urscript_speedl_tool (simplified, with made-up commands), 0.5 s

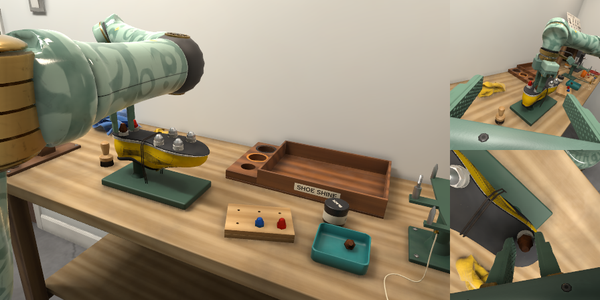R -239 273 785, 1 100 1, -87 1 -49, 27. L -528 134 794, 97 7 25, 25 1 -97, 110. Base. Camera 1189, 1 38 92, 100 -3 0

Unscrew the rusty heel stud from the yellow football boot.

right: speedl(in_tool([0.000, 0.000, 0.000, 0.00, 0.00, -0.43]), a=5)
right: rq_move(255)
left: speedl(in_tool([0.000, 0.000, 0.000, 0.00, 0.00, 0.00]), a=5)
left: rq_move(0)
set_base([0.000, 0.000, 0.000])
